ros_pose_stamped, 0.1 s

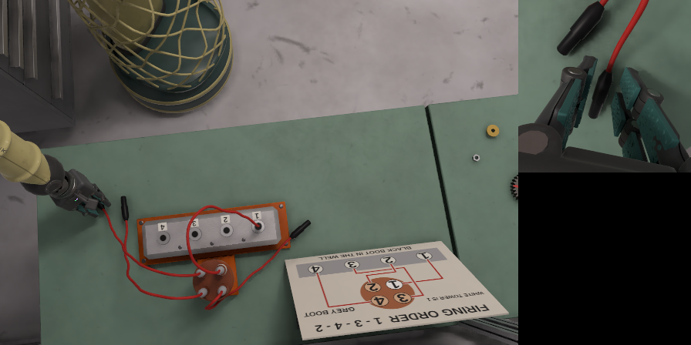R 348 -725 53, 18 -7 -98, -37 -93 0, 28. Camera 779 -643 1175, -8 16 -98, 89 45 0
pose: {position: {x: 0.3476, y: -0.7252, z: 0.0528}, orientation: {x: 0.978, y: -0.185, z: 0.098, w: 0.019}}
gripper: {position: 0.0284}

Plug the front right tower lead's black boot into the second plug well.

pose: {position: {x: 0.3510, y: -0.7279, z: 0.0328}, orientation: {x: 0.977, y: -0.190, z: 0.097, w: 0.019}}
